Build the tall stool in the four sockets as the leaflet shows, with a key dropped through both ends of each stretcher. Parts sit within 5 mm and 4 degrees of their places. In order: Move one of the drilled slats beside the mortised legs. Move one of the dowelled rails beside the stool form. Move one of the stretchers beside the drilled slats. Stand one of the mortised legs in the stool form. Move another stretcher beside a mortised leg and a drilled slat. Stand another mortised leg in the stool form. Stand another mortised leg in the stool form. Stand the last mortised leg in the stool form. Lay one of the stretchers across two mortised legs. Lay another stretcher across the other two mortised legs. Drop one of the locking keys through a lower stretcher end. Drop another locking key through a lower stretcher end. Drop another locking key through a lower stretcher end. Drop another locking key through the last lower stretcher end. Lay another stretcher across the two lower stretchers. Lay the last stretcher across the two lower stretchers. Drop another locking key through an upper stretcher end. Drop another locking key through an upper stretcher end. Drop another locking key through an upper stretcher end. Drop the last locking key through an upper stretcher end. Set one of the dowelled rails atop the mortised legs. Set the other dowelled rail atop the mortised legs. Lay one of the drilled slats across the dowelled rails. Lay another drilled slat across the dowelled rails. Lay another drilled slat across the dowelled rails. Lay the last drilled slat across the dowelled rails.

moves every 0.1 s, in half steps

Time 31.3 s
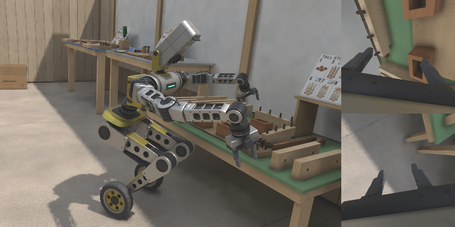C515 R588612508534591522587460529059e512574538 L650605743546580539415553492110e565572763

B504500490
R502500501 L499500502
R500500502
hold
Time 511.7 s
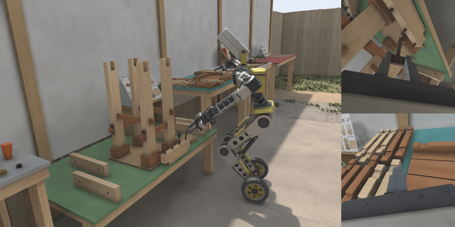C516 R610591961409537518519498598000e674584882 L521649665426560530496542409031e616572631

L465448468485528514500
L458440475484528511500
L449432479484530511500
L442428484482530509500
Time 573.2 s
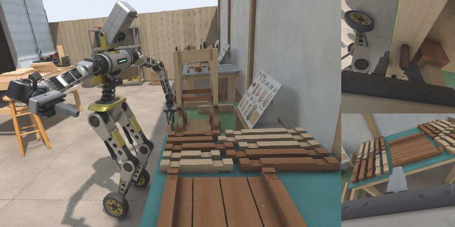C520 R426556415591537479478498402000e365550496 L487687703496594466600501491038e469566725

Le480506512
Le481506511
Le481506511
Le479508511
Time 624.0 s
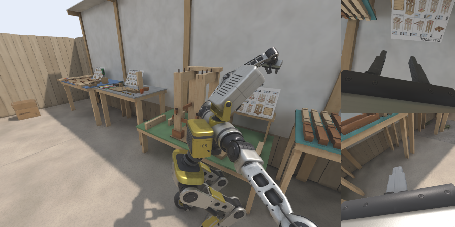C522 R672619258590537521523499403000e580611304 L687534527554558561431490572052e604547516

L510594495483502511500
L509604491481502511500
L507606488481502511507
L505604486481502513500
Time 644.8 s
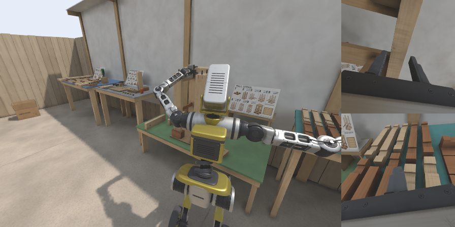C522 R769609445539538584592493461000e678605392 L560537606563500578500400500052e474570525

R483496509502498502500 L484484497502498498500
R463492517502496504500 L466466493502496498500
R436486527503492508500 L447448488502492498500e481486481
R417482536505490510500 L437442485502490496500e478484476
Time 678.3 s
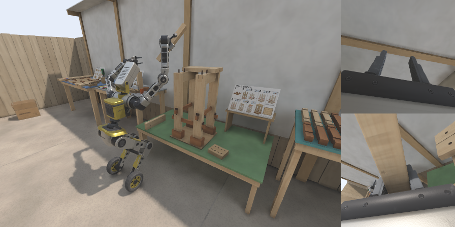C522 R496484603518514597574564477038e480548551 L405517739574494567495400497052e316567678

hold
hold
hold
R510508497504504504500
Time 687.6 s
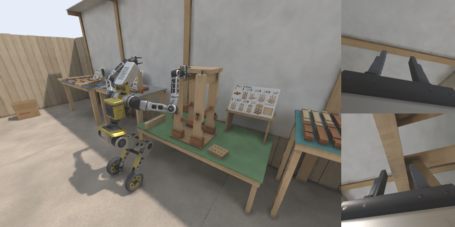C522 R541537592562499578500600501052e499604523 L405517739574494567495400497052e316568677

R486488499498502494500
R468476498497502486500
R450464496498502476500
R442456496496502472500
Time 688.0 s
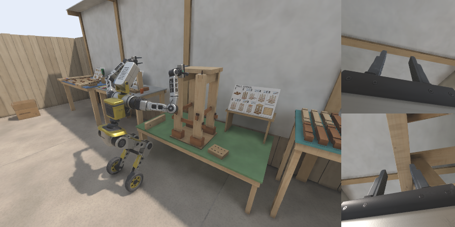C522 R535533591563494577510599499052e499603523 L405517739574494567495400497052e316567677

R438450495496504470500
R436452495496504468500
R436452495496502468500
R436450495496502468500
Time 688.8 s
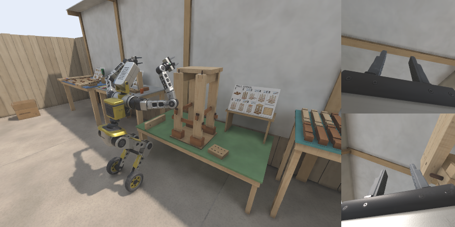C522 R507511589559469575554584492052e501593529 L405517739574494567495400497052e316567677

R448462498498502474500
R462470497498502480500
R478484500
R492494499
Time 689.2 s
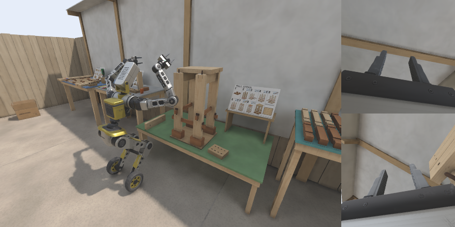C522 R499505589555462575565575490052e501589532 L405517739574494567495400497052e316567677

hold
hold
R500502500
R500510500e500512494 L500510500e500510500
R500526500e500526496 L500526500e500526500
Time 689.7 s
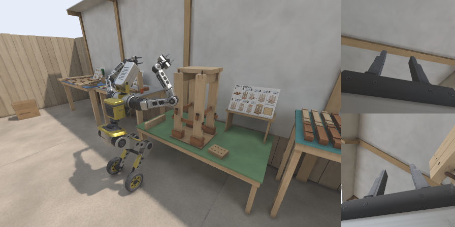C522 R498506589554462575565575490052e501589532 L405517738574494567495400497052e316568678

R500540500e500542498 L500542500e498540500
R502550500e500552494 L500550500e496548500
R500556500e501556492 L500554500e496550502
R500548500e500548496 L500548500e498546502
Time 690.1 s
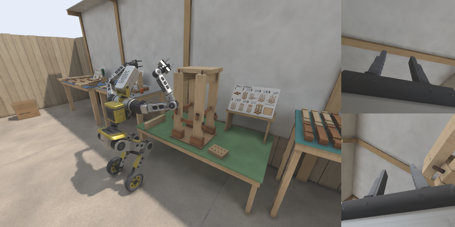C522 R499516589554462575566575490052e501600531 L405528739574494567495400497052e315578678

R500540500e500540500 L500540500e500540500
R500532500e500536506 L500532500e504536498
R500520500e501524510 L502522500e506526498
R500506500
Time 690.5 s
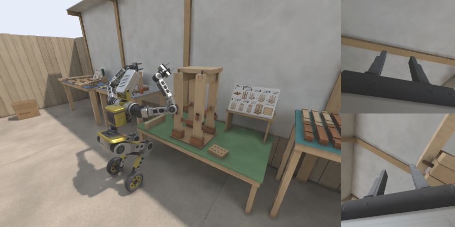C522 R499523589554462575565575490052e501607532 L405535739574495567495400497052e316586677

L498498500
hold
hold
hold
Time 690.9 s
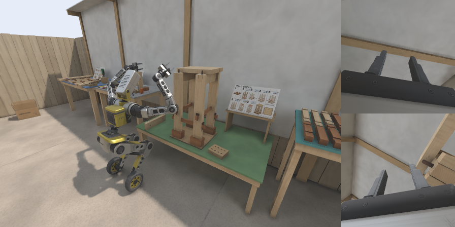C522 R498523589554462575565575490052e501607532 L405535739574494567495400497052e316586677

R489518515494496504500
R478536532485494507500
R464554551479490512500
R455566563475488516500
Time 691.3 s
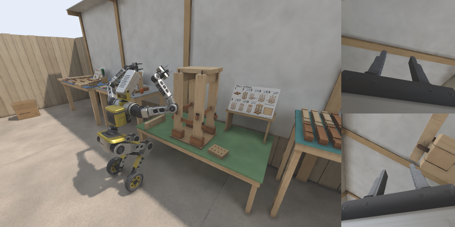C522 R494530595552472580562577486052e501606534 L405535739574494567495400497052e316586677

R451574568473488516500
R451574570471488516507
R449570570471488516500
R446568572473488514500
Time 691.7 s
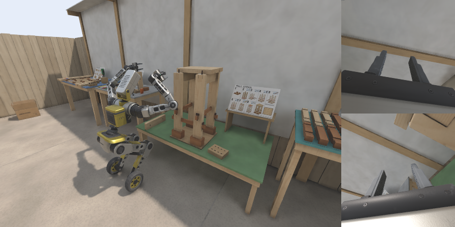C522 R482547612546498589554580474059e501603544 L405535739574494567495400497052e316586677

R446568572475490512500
R448568572475490512500
R447566570475490512500
R449564570475492512500e488482549
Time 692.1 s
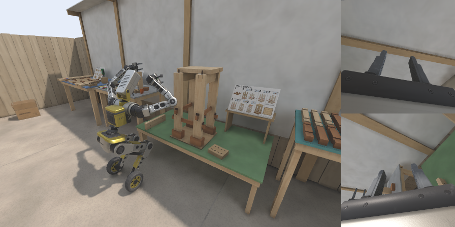C522 R470562627539519590549579463059e500600557 L405535739574494567495400497052e316586677

R448564572477492510500e485478541
R448564572477492510500e484484549
R450564572477492510500
R451566570477492508500
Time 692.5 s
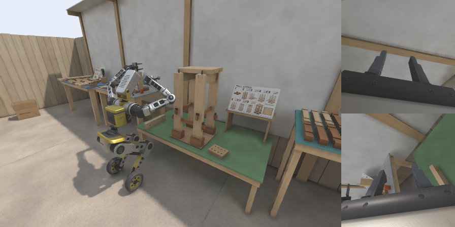C522 R459576643532537587545575452059e496596568 L405535739574494567495400497052e316586677

R453566571477492508500
R455566571475492508500
R459570569475492508500
R461572567475492508500
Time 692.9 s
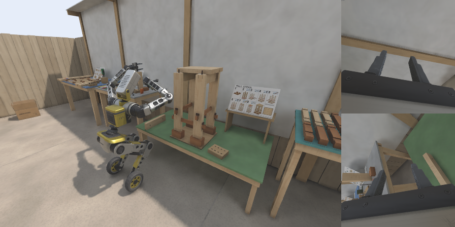C522 R450591658525554580544568441059e490598582 L405535739574494567495400497052e316586677

R463576565475492506500
R467580564473490506500
R474586558471490506500
R480590553471488506500
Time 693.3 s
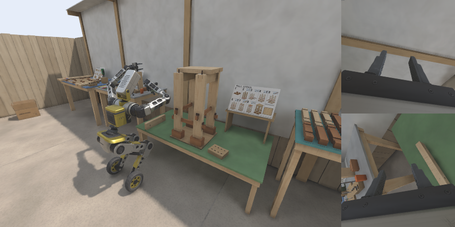C522 R443609671517571569546556431059e484603593 L405535739574494567495400497052e316586677

R487596543470488504500
R493600534468486502500
R497602520468484500500
R501604510470482498500
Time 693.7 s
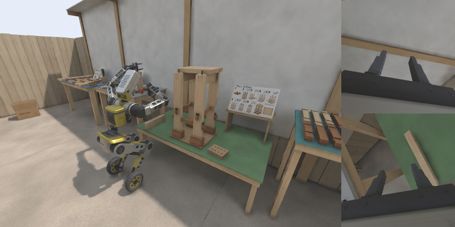C522 R442630678510585551554539425059e480611599 L405535739574494567495400497052e316586677

R500606498470482496500
R499606492470482494500
R493606485473480490500
R489604483475480488500
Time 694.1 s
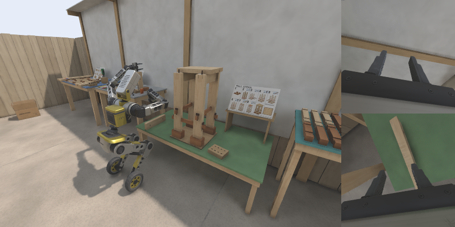C522 R441654676509594533566519428059e478619601 L405535739574494567495400497052e316586677

R485602481477480486500
R483598481479480484500
R483582483483484487500
R487560487489488489500
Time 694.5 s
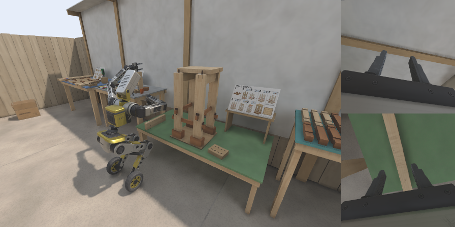C522 R438673672515597521576502435059e475626604 L405535739574494567495400497052e316586677

R492532493494494494500
R498512498498498498500
hold
hold
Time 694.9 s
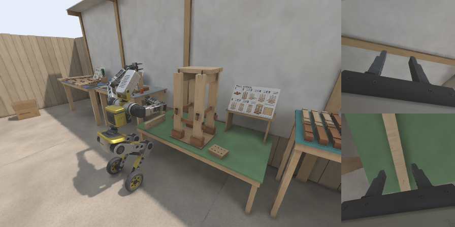C522 R437676671517597520578500437059e474628605 L405535739574494567495400497052e316586677

R506532504
R509564509500498500500
R511576511
R511568513
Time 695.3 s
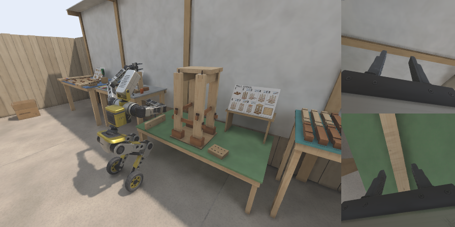C522 R439688673517597520578500437059e473633604 L405535739574494567495400497052e316586677

R511566513
R511566513
R511564515
R509560513
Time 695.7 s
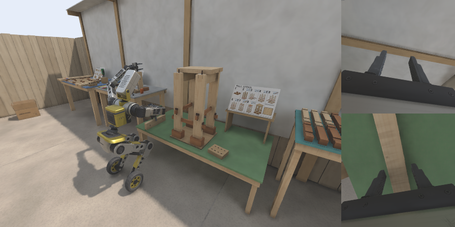C522 R441701676517597520578499438059e470640604 L405535739574494567495400497052e316586677

R507546511
R506534506
R504524504
R504516504
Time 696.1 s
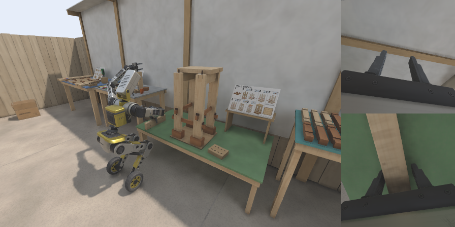C522 R442709678516597520578500438059e468643604 L405535739574494567495400497052e316586677

R502508502
hold
R500500500
hold
R500500500500500500460
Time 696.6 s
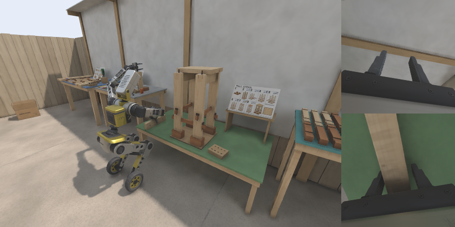C522 R443710678517597520578500438059e468644604 L405535739574494567495400497052e316586677

R500500500500500500460
R500500500500500500460
R500500500500500500490
R500498500500500500490
R500488500500500500490
R500476500
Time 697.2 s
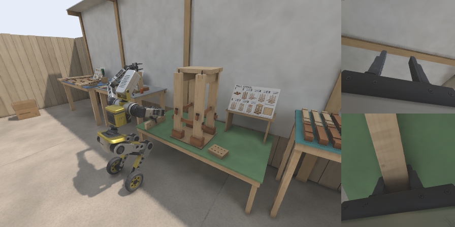C522 R443710678516597520578500437038e468644604 L405535739574494567495400497052e316586677

R500460502
R500458502
R500468500
hold
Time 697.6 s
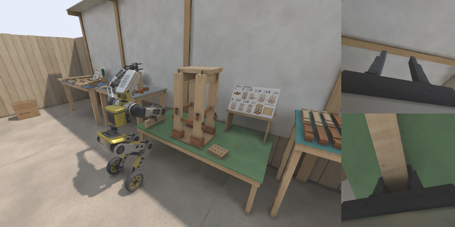C522 R442703678516597520578500437038e469640605 L405535739574494567495400497052e316586677

hold
hold
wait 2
R498496502
hold
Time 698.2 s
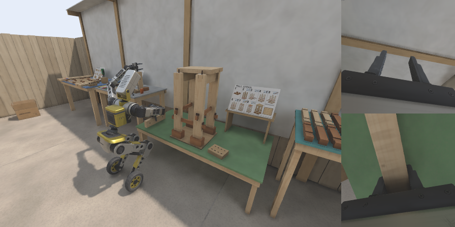C522 R442703678516597520578500437038e469640605 L405535739574494567495400497052e316586677

hold
hold
R496474506506502502500
R489446513512504505500
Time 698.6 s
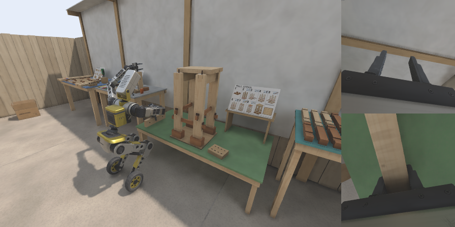C522 R442699679515596522577503437038e470640605 L405535739574494567495400497052e316586677

R482418521517508507500
R478404522521510510500
R480394525523510512500
R480392523523510512500
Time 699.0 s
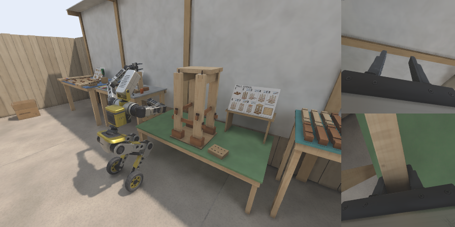C522 R438679684510593536572519433038e473633604 L405535739574494567495400497052e316586677

R480392521523512512500
R483392517525512512500
R489392511525512512500
R494394506525514510500
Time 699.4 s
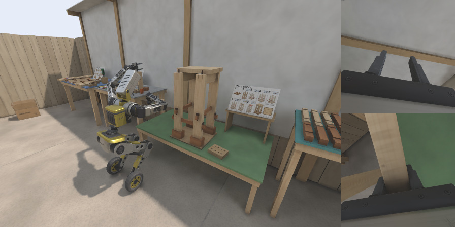C522 R434656687506586551562537431038e475626604 L405535739574494567495400497052e316586677

R498396496525514508500
R505396484523516508500
R514398473522516506500
R517400465520514503500
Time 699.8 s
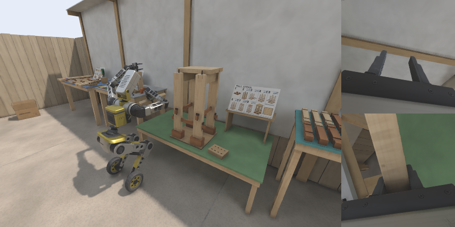C522 R436635683508576564552552432038e479619601 L405535739574494567495400497052e316586677

R519400461516514501500
R519400459512512499500
R517398461510510497500
R517398465508510495500
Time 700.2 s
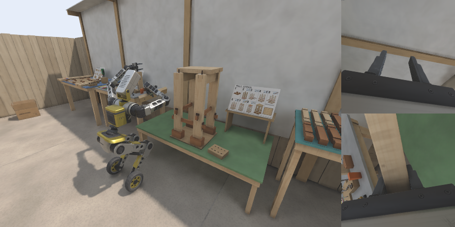C522 R440613674515570570546558432038e482609597 L405535739574494567495400497052e316586677

R514396469506510494500
R514396471506510496500
R512394473508510497500e490426479
R510394473508510495500e488418469
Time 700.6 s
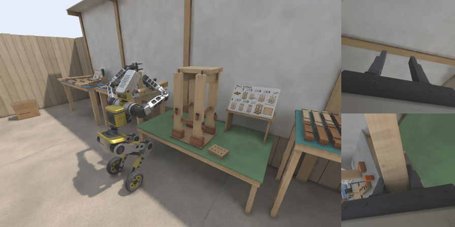C522 R443591668522566572542560432038e481595594 L405535739574494567495400497052e316586677

R512394473508510495500e484422469
R514394475508510495500e481424464
R516394475510510497500e479430464
R516394471510508497500e477434460
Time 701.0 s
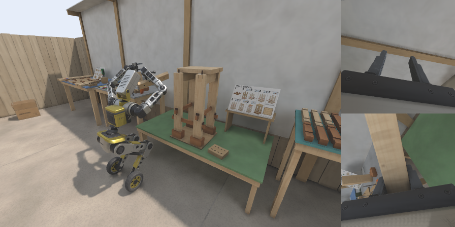C522 R446569663528562573539563432038e476579587 L405535739574494567495400497052e316586677

R518396469510510497500e473436458
R518394469512512497500e471444464
R521396467514512497500
R527400464514512497500
